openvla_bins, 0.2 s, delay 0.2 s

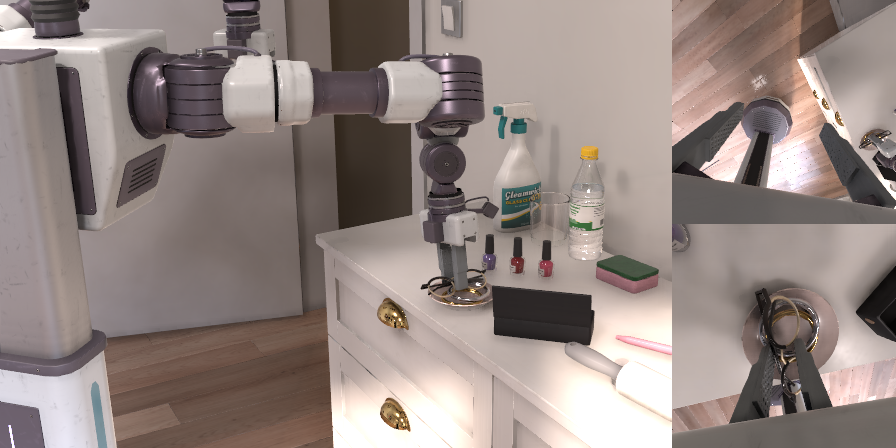R 210 113 1658, 12 97 20, 51 11 -85, 26. L -169 -235 1827, 4 94 33, 94 8 -33, 104. Camera 690, -4 -94 -33

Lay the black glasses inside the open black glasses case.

140 119 109 134 149 138 52 128 128 128 128 128 128 255
